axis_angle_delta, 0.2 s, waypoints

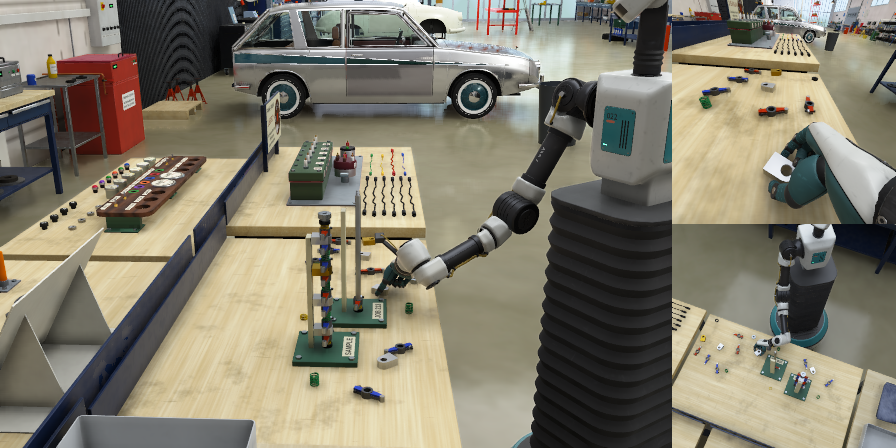R 423 -476 755, 34 -40 -85, -76 -65 0, 22, tips 15 20 125, 15 71 126, 6 43 74, -10 41 66, -21 39 59. Base. Camera 1462 1056 1587, -47 -82 -32, -86 51 -1

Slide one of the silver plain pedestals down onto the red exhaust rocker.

position: 0.0 0.0 0.0; gripper: 1.6; thumb: 0.0 0.4 0.0; index: 0.0 -0.7 0.0; middle: 0.0 0.1 -0.1; ring: 0.0 0.0 0.0; little: 0.0 0.0 0.0
base: 0.0 0.0 0.0
